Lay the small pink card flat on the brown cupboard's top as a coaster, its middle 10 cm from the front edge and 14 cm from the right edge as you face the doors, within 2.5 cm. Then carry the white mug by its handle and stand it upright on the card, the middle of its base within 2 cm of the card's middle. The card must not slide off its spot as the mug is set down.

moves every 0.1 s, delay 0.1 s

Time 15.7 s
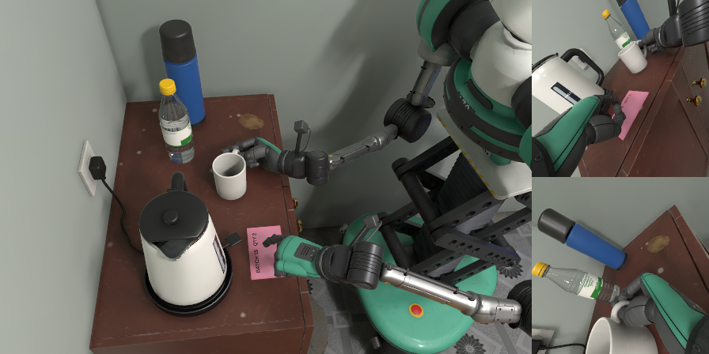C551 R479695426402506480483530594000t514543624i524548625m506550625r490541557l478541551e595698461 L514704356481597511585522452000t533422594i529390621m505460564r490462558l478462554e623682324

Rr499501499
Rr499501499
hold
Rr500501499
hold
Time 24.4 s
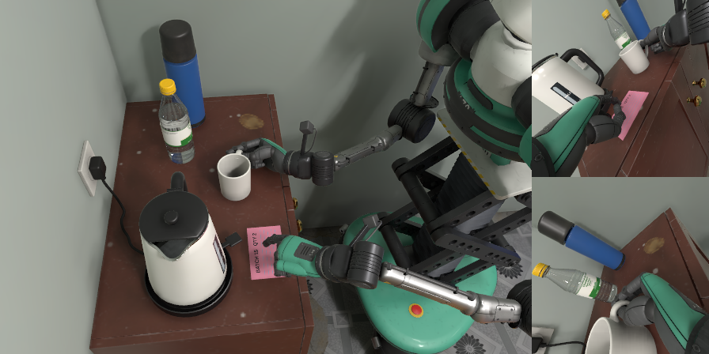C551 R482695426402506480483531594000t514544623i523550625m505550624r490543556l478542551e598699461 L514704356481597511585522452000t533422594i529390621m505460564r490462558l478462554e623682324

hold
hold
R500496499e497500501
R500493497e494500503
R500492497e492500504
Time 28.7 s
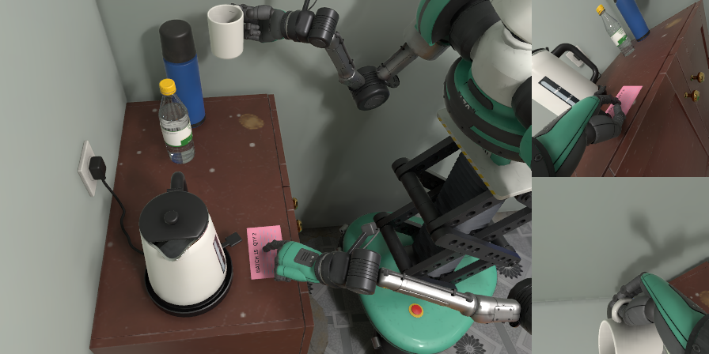C551 R481630475401487495489553584000t515548622i526547624m506550625r490543556l478542551e571691484 L514711359479597511584524452000t533422594i528391622m505460564r490462558l478462554e624684326

L493501534
L492501541i501500500
L491501545
L491500546i502500500
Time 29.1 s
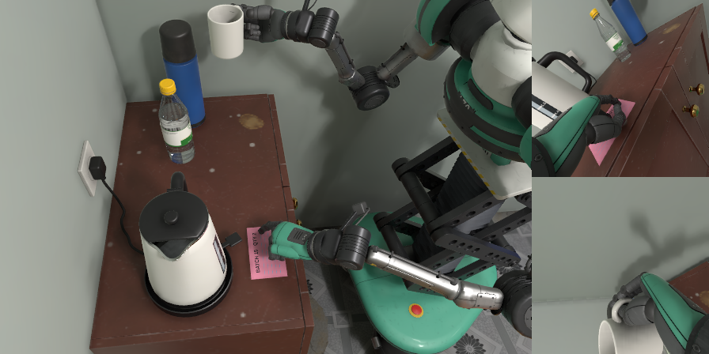C551 R481630475401487495489553584000t515548622i526547624m506550625r490543556l478542551e571691484 L510711374480597511584523452000t533422594i528391622m505460564r490462558l478462554e617688333

L491499545
L491499544
L491500544i500499500
L490500544
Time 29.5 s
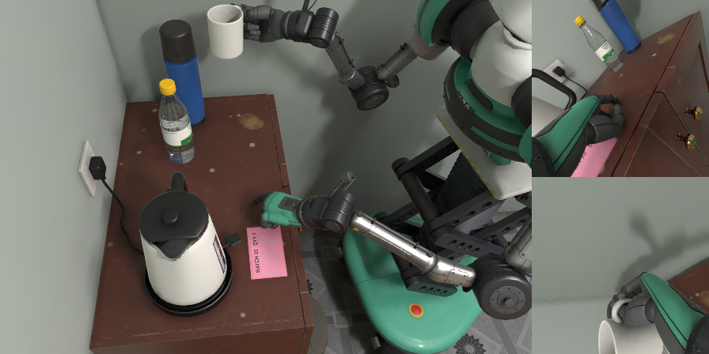C551 R481630475401487495489553584000t515548622i526547624m506550625r490543556l478542551e571691484 L506711393480597511585523452000t533422594i529391622m505460564r490462558l478462554e609690344

L490500544
L491500544
L491500544
L491500544
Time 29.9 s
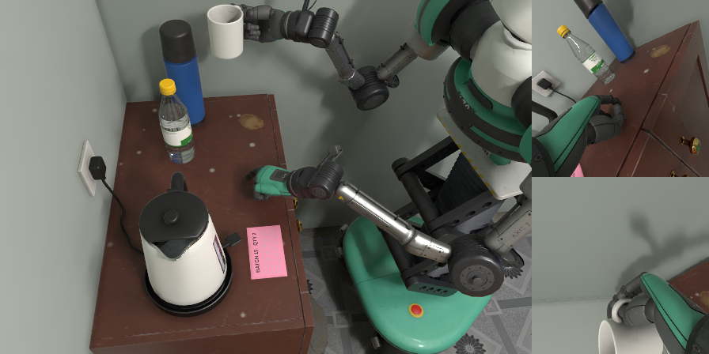C551 R481630475401487495489554584000t515548622i526547624m506550625r490543556l478542551e571691484 L502711412480597511585523452000t533422594i529390621m505460564r490462558l478462554e601691356

L491500544
L491500544
L491500544
L491500543
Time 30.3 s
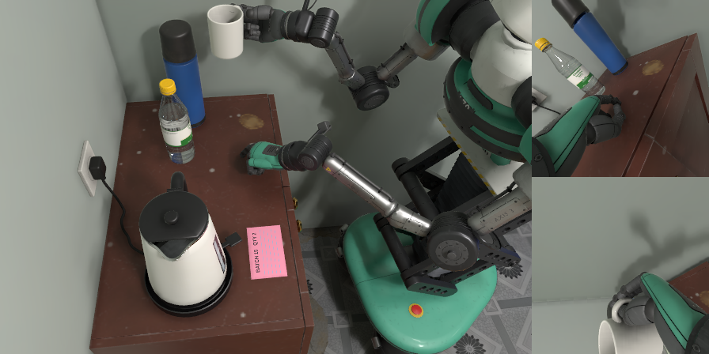C551 R481630475401487495489554584000t515548622i526547624m506550625r490543556l478542551e571691484 L497711431480597511585523452000t533422594i529390621m505460564r490462558l478462554e594688369

L492500541
L493500536500501500500
L495500529
L496500521i501501500
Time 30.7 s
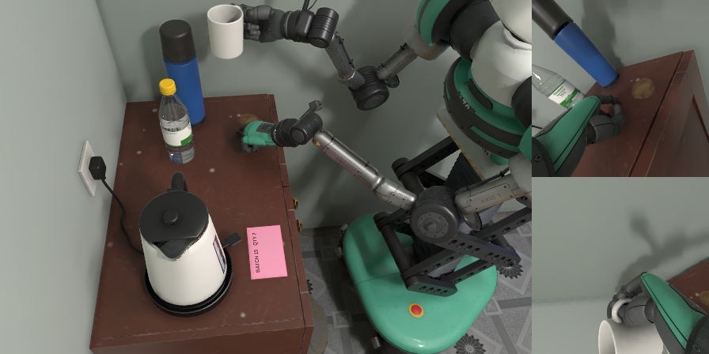C551 R481630475401487495489554584000t515548622i526547624m506550624r490543556l478542551e571691484 L494712447481597511584522451000t533422594i529390621m505460564r490462558l478462554e589684381

L497500513
L499500506
hold
hold
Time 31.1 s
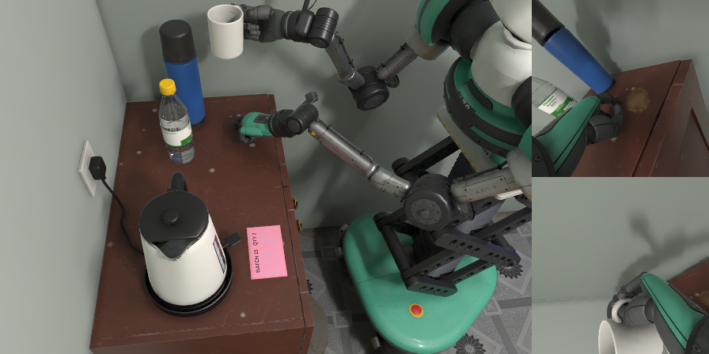C551 R481630475401487495489553584000t515548622i526547624m506550624r490543556l478542551e571691484 L493712452480597511584523451000t533422594i529391621m505460564r490462558l478462554e588683383

hold
L500492497e496497493
L501485491e492495483
L505483479e493497469
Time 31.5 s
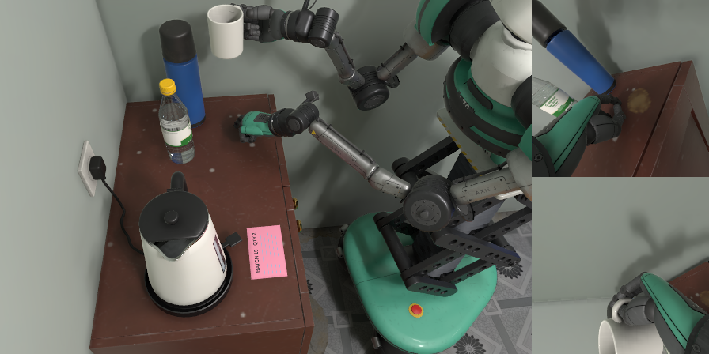C551 R481630475401487495489554584000t515548622i526547624m506550624r490543556l478542551e571691484 L493709450480597511584523451000t533422594i530391621m505460564r490462558l478462554e587682380

L509487467i499500500e496499456
L512493456e503501449
L514498449e512505451
L516500446e520506455
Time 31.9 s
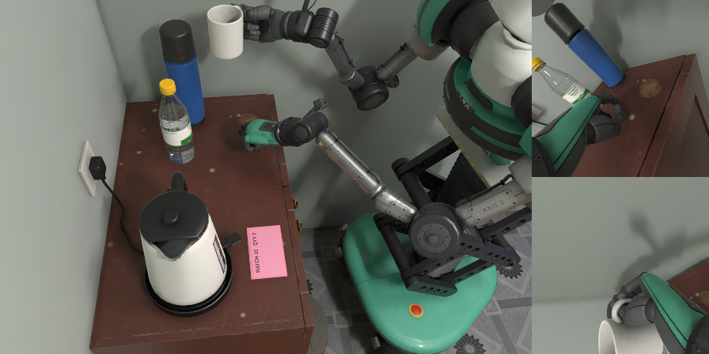C551 R481630475401487495489553584000t515548622i526547624m506550624r490543556l478542551e571691484 L497705433480597511584523451000t533422594i529391621m505460564r490462558l478462554e589683360

L516500446e525508461
L515499446e526506464
L515500445
L515499445
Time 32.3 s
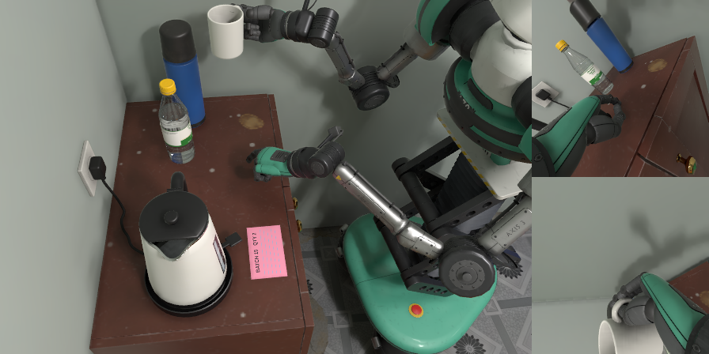C551 R481630475401487495489553584000t515548622i526547624m506550624r490543556l478542551e571691484 L504705410480597511584523451000t533422594i529391621m505460564r490462558l478462554e600685344

L516500445
L516500445
L515500446
L513500446
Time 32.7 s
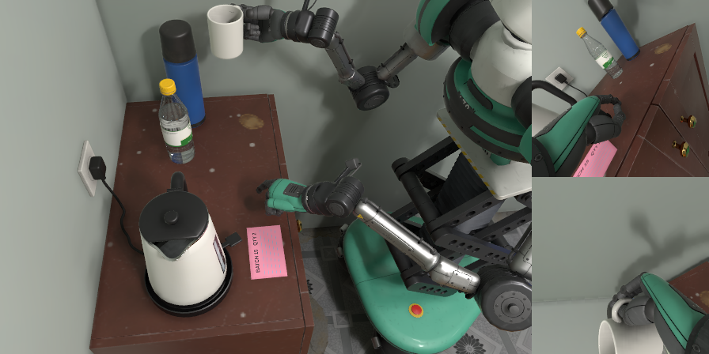C551 R481630475401487495489553584000t515548622i526547624m506550624r490543556l478542551e571691484 L511705387480597511584523451000t533422594i529391621m505460564r490462558l478462554e612682328

L512501446
L510501445
L507501445
L506501445
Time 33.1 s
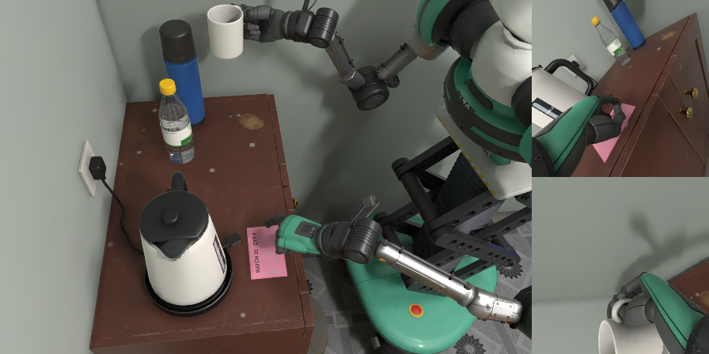C551 R481630475401487495489553584000t515548622i526547624m506550624r490543556l478542551e571691484 L516705363480597511584523451000t533422594i529391621m505460564r490462558l478462554e623674317

L506501445
L505501449
L504502455
L503508470
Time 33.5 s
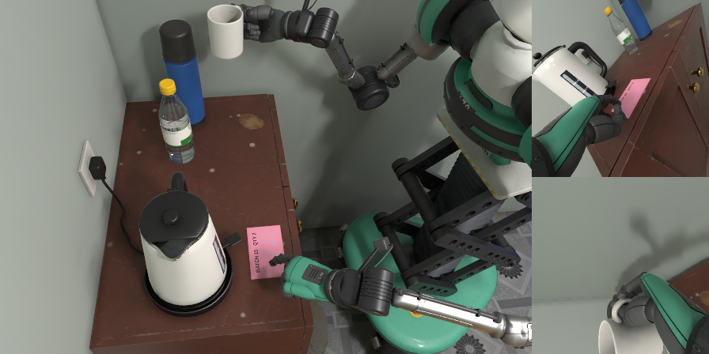C551 R481630475401487495489553584000t515548622i526547624m506550624r490543556l478542551e571691484 L518706341480597511584523451000t533422594i529391621m505460564r490462558l478462554e629668311

L502513485
L501513495
L501509499
L501505500
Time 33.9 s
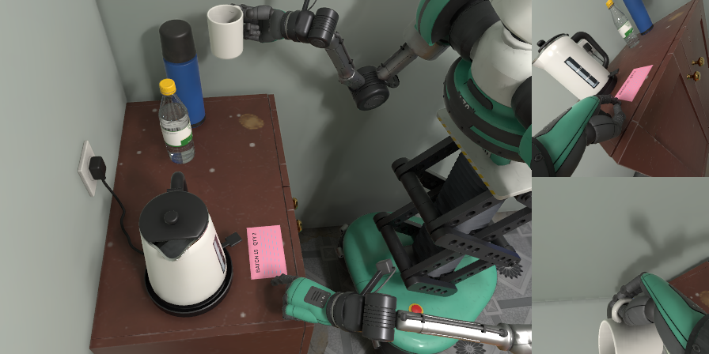C551 R481630475401487495489553584000t515548622i526547624m506550624r490543556l478542551e571691484 L518711337480597511584523451000t533422594i529391621m505460564r490462558l478462554e630669311

hold
hold
hold
L498501506
L497500513
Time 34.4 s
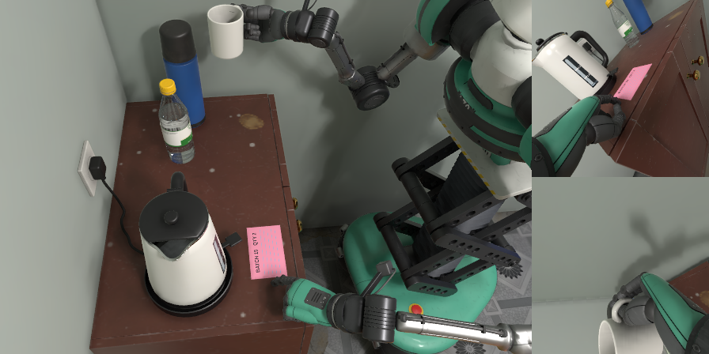C551 R481630475401487495489553584000t515548622i526547624m506550624r490543556l478542551e571691484 L518711337480597511584523451000t533422594i529390621m505460564r490462558l478462554e630669312

L495500522
L493501528
L492500532i501500501
L492501534i502500501
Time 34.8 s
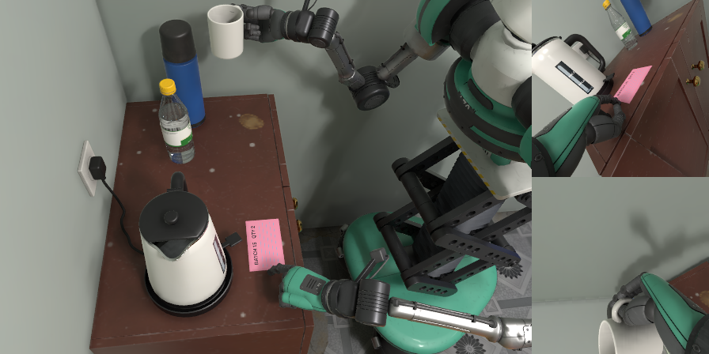C551 R481630475401487495489553584000t515548622i526547624m506550624r490543556l478542551e571691484 L516711347480597511584523451000t533422594i528390621m505460564r490462558l478462554e626672314

L491501535
L491500535i502502500
L492501534i501503500
L493501531i501501500
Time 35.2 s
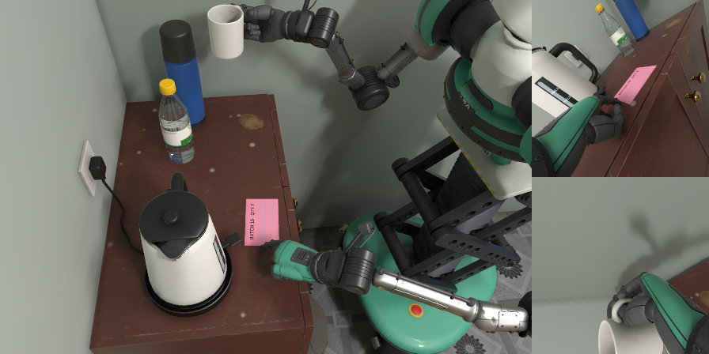C551 R481630475401487495489553584000t515548622i526547624m506550624r490543556l478542551e571691484 L512711362480597511584523451000t533422594i529390622m505460564r490462558l478462554e620677320

L494501524i502500500
L496501516i502499500
L498501508
hold
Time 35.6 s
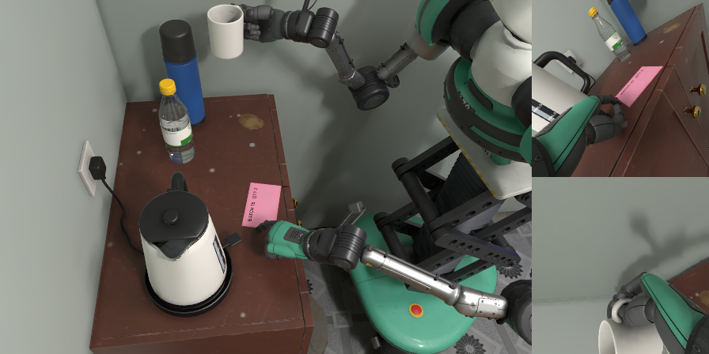C551 R481630475401487495489553584000t515548622i526547624m506550624r490543556l478542551e571691484 L509711371480597511584523451000t533422594i529390621m505460564r490462558l478462554e617679323

hold
hold
L507500499
L513500500i501500499
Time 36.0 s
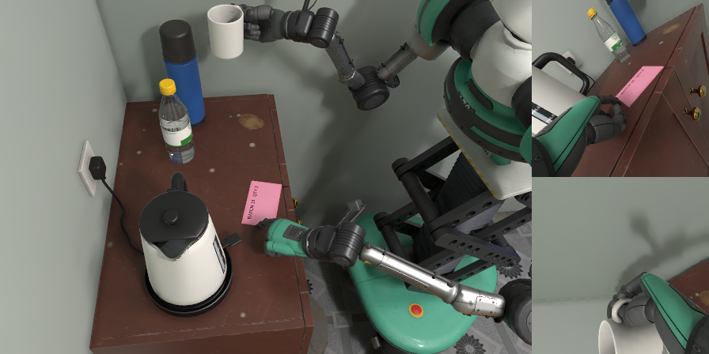C551 R481630475401487495489553584000t515548622i526547624m506550624r490543556l478542551e571691484 L510711371480597511584523451000t533422594i530389621m505460564r490462558l478462554e617679323

L513500509
L512500520i500502500
L510499528i499502501
L509499530i499502501
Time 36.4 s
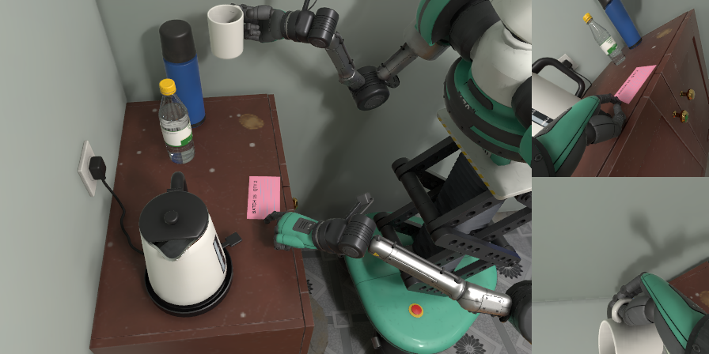C551 R481630475401487495489553584000t515548622i526547624m506550624r490543556l478542551e571691484 L515711378480597511584523451000t533422594i529390621m505460564r490462558l478462554e620681324

L510500530i499502501
L511500528
L509500523
L506500517
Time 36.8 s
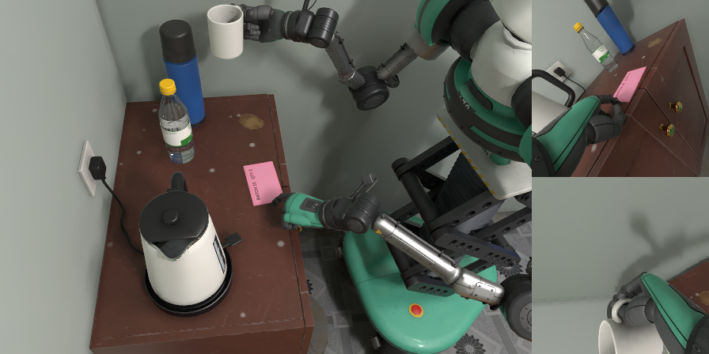C551 R481630475401487495489553584000t515548622i526547624m506550624r490543556l478542551e571691484 L519711390480597511584523451000t533422594i528391621m505460564r490462558l478462554e619685328

L503500509
Li501501501
hold
Li502500500
hold
L497501504
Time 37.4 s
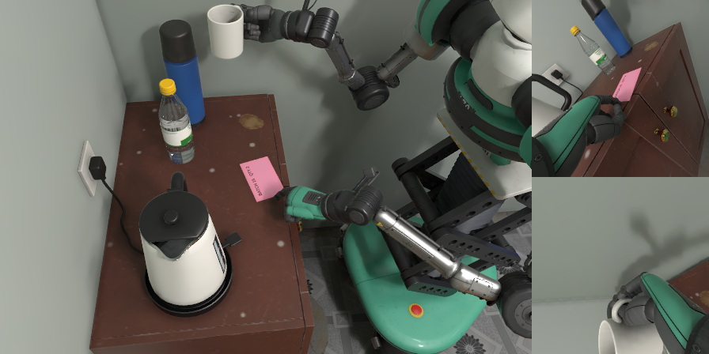C551 R481630475401487495489553584000t515548622i526547624m506550624r490543556l478542551e571691484 L520711392480597511584523451000t533422594i529391622m505460564r490462558l478462554e619685329

L494500510i501500500
L492500518i501499500
L490500525
L488500528
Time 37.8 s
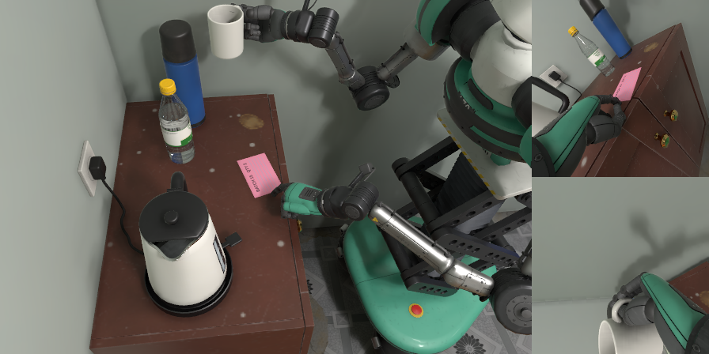C551 R481630475401487495489553584000t515548622i526547624m506550624r490543556l478542551e571691484 L516711399480597511584523451000t533422594i529390621m505460564r490462558l478462554e614687335

L488500530
L489500529
L490500527
L492500522i499500500
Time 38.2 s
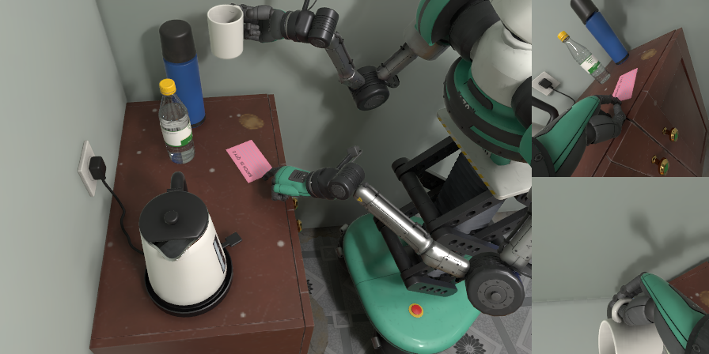C551 R481630475401487495489553584000t515548622i526547624m506550624r490543556l478542551e571691484 L512711410480597511584523451000t533422594i530390621m505460564r490462558l478462554e607689344

L494500516
L497500508
hold
hold
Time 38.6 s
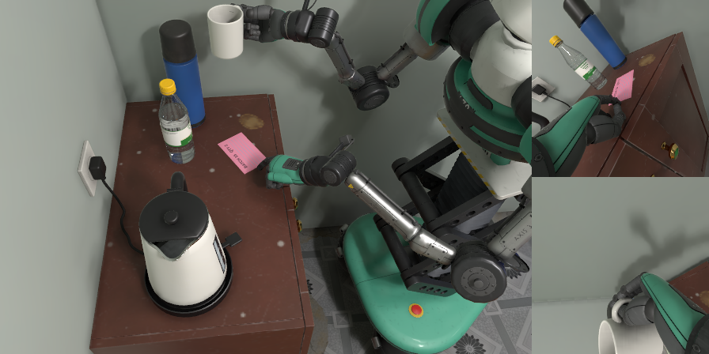C551 R481630475401487495489554584000t515548622i526547624m506550624r490543556l478542551e571691484 L510711416480597511584523451000t533422594i528390621m505460564r490462558l478462554e604689348

L496500496i501500500
L491500494
L484500496
L481500503i500501500
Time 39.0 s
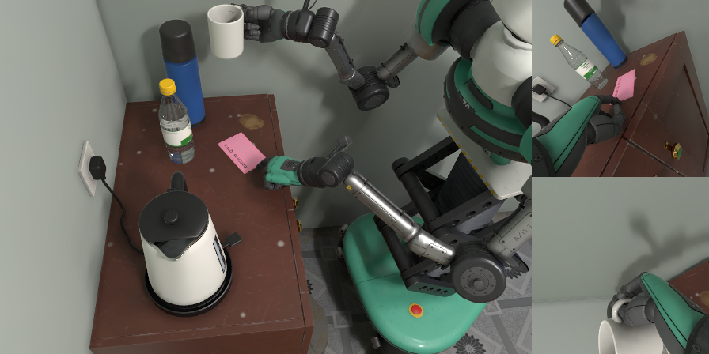C551 R481630475401487495489553584000t515548622i526547624m506550624r490543556l478542551e571691484 L507711414480597511584523451000t533422594i530390621m505460564r490462558l478462554e602688348

L480500512i499501500
L480501520
L481500524
L483500525
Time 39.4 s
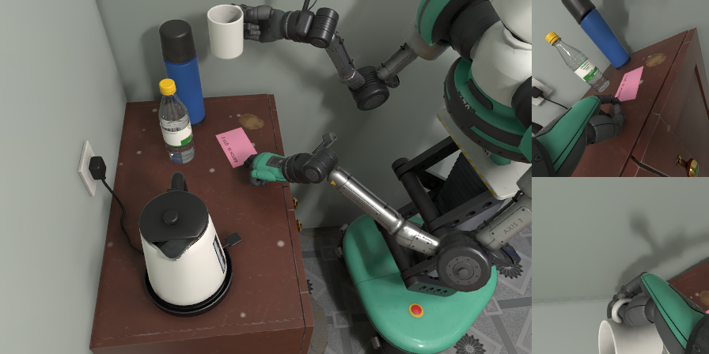C551 R481630475401487495489553584000t515548622i526547624m506550624r490543556l478542551e571691484 L498711420480597511584523451000t533422594i529391621m505460564r490462558l478462554e594686355

L485500526
L486500524
L489500520i500499500
L492500514
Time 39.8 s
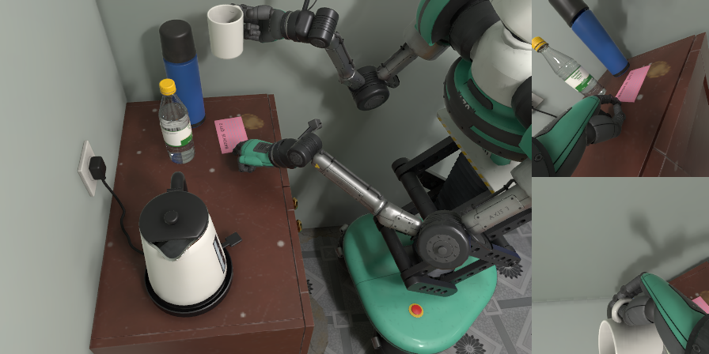C551 R481630475401487495489554584000t515548622i526547624m506550624r490543556l478542551e571691484 L492711430481597511584523451000t533422594i528391621m505460564r490462558l478462554e588683364

L496500507i501499500
hold
hold
L499495499
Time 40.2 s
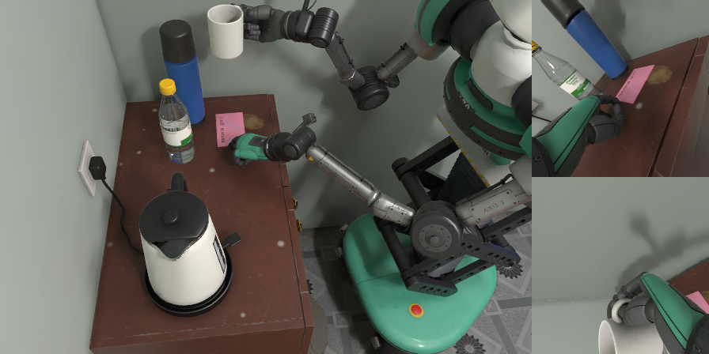C551 R481630475401487495489553584000t515548622i526547624m506550624r490543556l478542551e571691484 L490711433480597511584523451000t533422594i529390621m505460564r490462558l478462554e587682366

L496490500
L490490510i500501500e485485503
L484495522e477476508
L479498529e474470517
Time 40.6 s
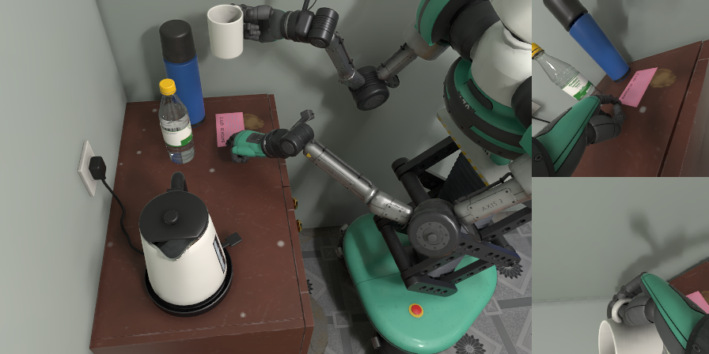C551 R481630475401487495489553584000t515548622i526547624m506550624r490543556l478542551e571691484 L487708436480597511584523451000t533422594i529390621m505460564r490462558l478462554e581676368

L478500532e476469525
L482500527e481471525
L487502520e487478521
L492504511e493487513
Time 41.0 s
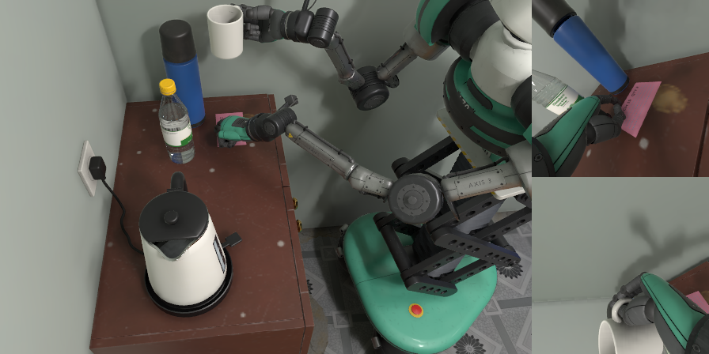C551 R480630475401487495489554584000t515548622i526547624m506550624r490543556l478542551e571691484 L478709447481598511584522451000t533422594i529390621m505460564r490462558l478462554e573664378

L498508504e497495505
L505506501e500501496
L511502501e501504490
L514501501e501505487
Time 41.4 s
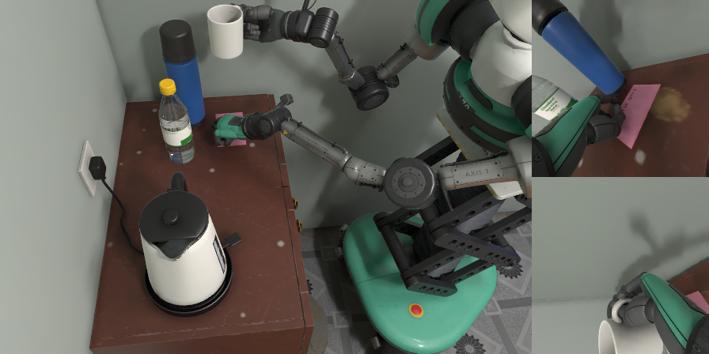C551 R481630475401487495489554584000t515548622i526547624m506550624r490543556l478542551e571691484 L478711450480597511584523451000t533422594i529390621m505460564r490462558l478462554e573664377

L513501501e501504488
L508501500e501502493
L504500500
hold
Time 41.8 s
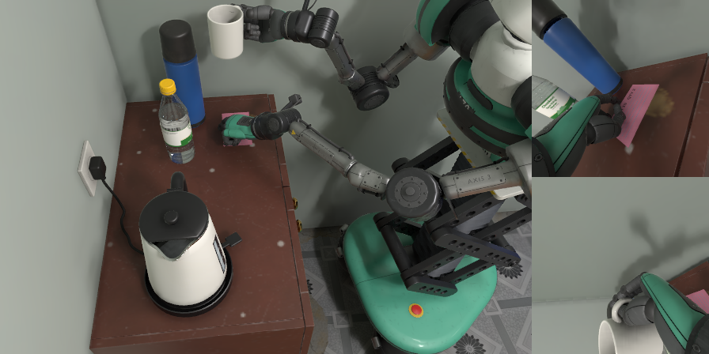C551 R481630475401487495489553584000t515548622i526547624m506550624r490543556l478542551e571691484 L482711450480597511584523451000t533422594i529388621m505460564r490462558l478462554e573665373

Li500503501
L500499500
L499493498i500503502e496493496
L500487493i500503502e493488488
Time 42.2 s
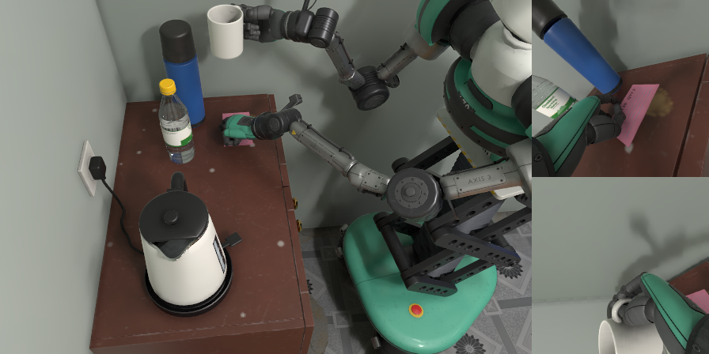C551 R481630475401487495489553584000t515548622i526547624m506550624r490543556l478542551e571691484 L482711450480597512584523451000t533422594i529390621m505460564r490462558l478462554e573664373

L503482485i500501501e493485476
L508482478i500499499e496488468
L515484469500501500500e503495459
R501500500 L521486462500502499500e510500453
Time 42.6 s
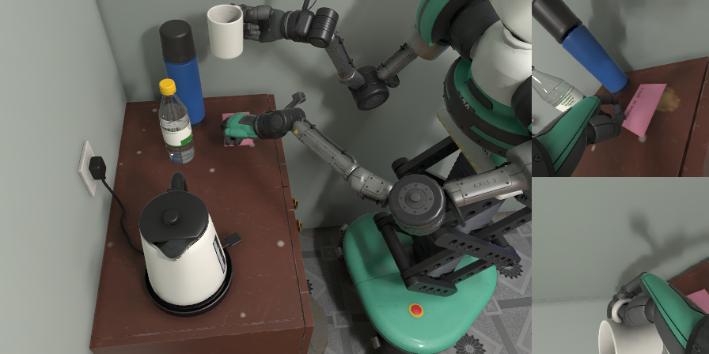C551 R481630475401487495489554584000t515548622i526547624m506550624r490543556l478542551e571691484 L486704441480597511584523451000t533422594i529391622m505460564r490462558l478462554e572660359

R502506499499501500500 L524486458e516504453
R503515497499503500500 L524486457500502500500e519504454
R504527494499506499500 L524487457
R504537493499507499500 L524486457500502499500
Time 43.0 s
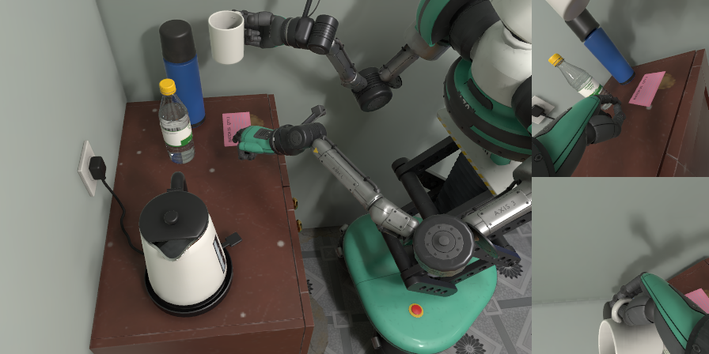C551 R482637474401488500493554584000t515548622i526547624m506550624r490543556l478542551e575693484 L496698423480597512583523449000t533422594i529390621m505460564r490462558l478462554e580661339

R504542493499507499500e521510501 L524486457
R504545495499506498500e521508503 L524486456499502499500
R503544498500504498500e522508506 L524486457
R502543500501501498500e522507509 L524485457500502499500
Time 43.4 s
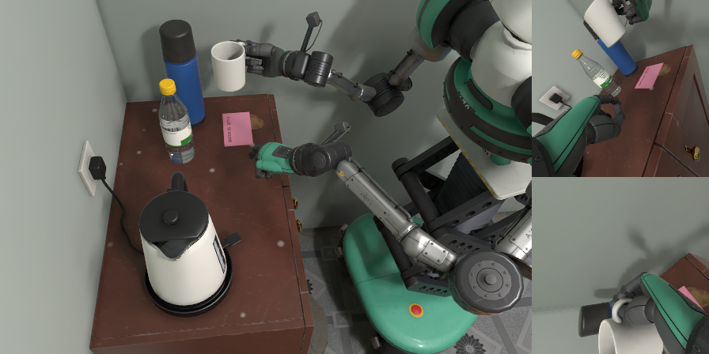C551 R483656472401490508501554584000t515548622i526547624m506550624r490543556l478542551e584697485 L506692404481597512582523447000t533422594i529390621m505460564r490462558l478462554e591657322

R500542504502498497500e524507509 L524487457
R498541506503495497500e529508503 L523486457500502500500
R498539507504494497500e531508498 L522487459
R499536507504494497500e528506495 L520488462500501499500
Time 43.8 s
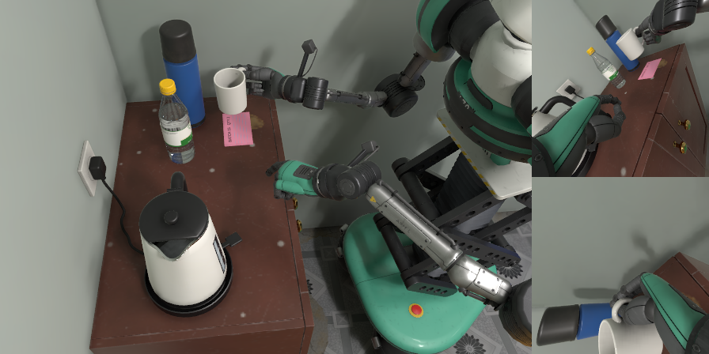C551 R482675474400493502499550587000t515548622i526547624m506550624r490543556l478542551e596700487 L517686386481597512581523445000t533422594i529390621m505460564r490462558l478462554e607651309

R499530505502496498500e523504490 L516490471500501499500
R499524502e519503484 L510493481
R500519501e516502480 L505497491
R500515500500500500500e513501479
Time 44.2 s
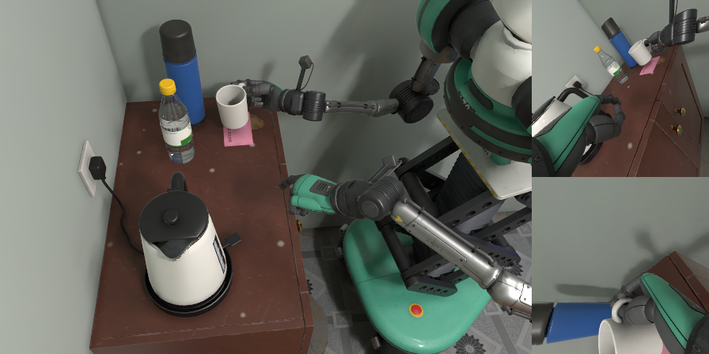C551 R481686475400495498496548588000t515548622i526547624m506550624r490543556l478542551e605702481 L522683378482598512580522444000t533422594i529390621m505460564r490462558l478462554e615646305

R501509500e508501486
hold
hold
L500499500
hold
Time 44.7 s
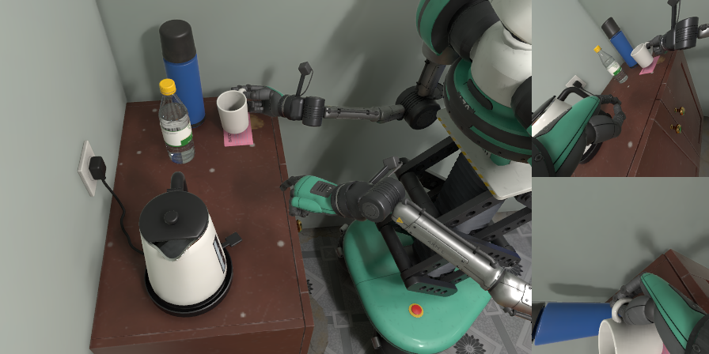C551 R482689475400495498496548588000t515548622i526547624m506550624r490543556l478542551e607702478 L522683378482598512580522444000t533422594i529390621m505460564r490462558l478462554e615647305

R500501500e502500496
R500503501e504500493
R501505501e505500492
R501505501e505499492
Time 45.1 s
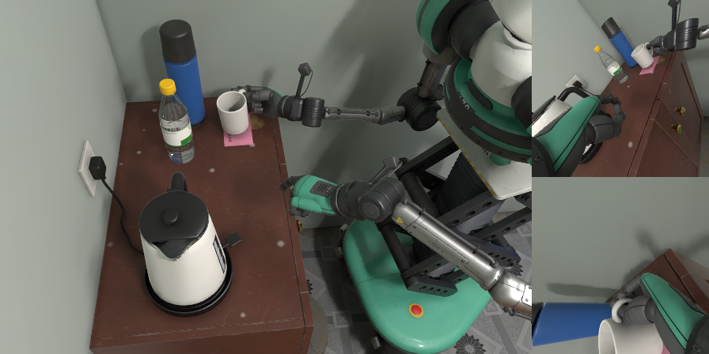C551 R482690475400495498496548588000t515548622i526547624m506550624r490543556l478542551e608702475 L522683377482598512580522444000t533422594i529390621m505460564r490462558l478462554e615647305

R501505500e505499491
R501504500e504499491
R500505500e504499490
R500504500e503499491
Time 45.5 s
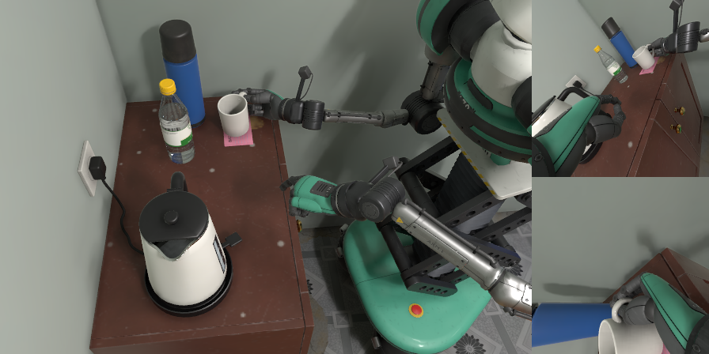C551 R482692476400495498496547588000t516548622i526547624m506550624r490543556l478542551e610701472 L522683377482598512580522444000t533422594i529390621m505460564r490462558l478462554e615646305

Re502500494
Rt503524487
hold
hold
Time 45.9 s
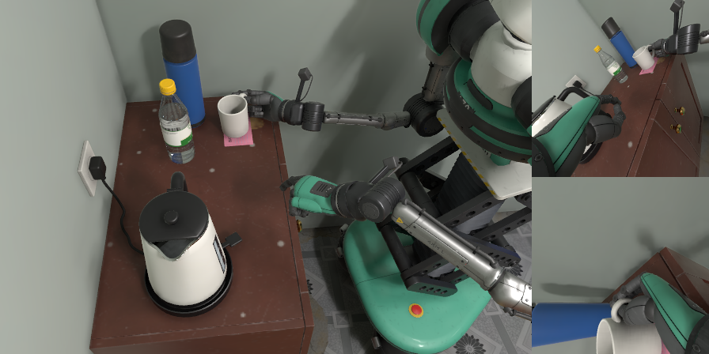C551 R482693476400495498496548588000t516548622i526547624m506550624r490543556l478542551e610702470 L522683377482598512580522444000t533422594i529390621m505460564r490462558l478462554e615647305

R501501501504500496500t503521489i494491496m498489493r500499501l500500501e497500508
R501502502508501493500t501506496i496501499m499499497r500500503l501498502e493501516
R501502503511501491500t499488501i498511501m499509500r500497506l500499504e491501520
R502502504511501490500t499482503i499512501m499512501r500498505l500498505e490501521
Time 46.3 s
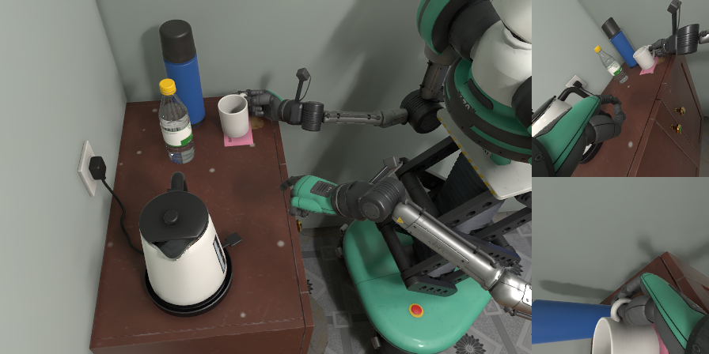C551 R482694476400504499501539592000t515548621i524553625m506553624r490542559l478540553e608702476 L522683377482598512580522444000t533422594i529390621m505460564r490462558l478462554e615646305

R503502505511501490500t500479504i500510501m500510502r500499503e490500522
R503502506511501491500t500483502i500506500m500506501r500500502l500500502e490499521
R502501507510501492500t500489501r500500502l501500502e490498521
R502502506508501494500r500500502e490498520
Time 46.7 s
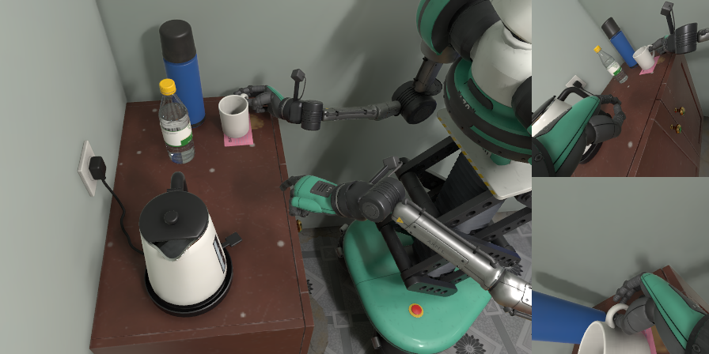C551 R483696479401517502506523597022t515527624i524563625m507563625r490541563l478540557e604701485 L522683377482598512580522444000t533422594i529390621m505460564r490462558l478462554e615646305

R501501504506501496500r500500502l501500502e492498516
R501501502504500497500t499499500r500500502e494498511
R501500501502500498500t500503500l500500501
Rt500505500
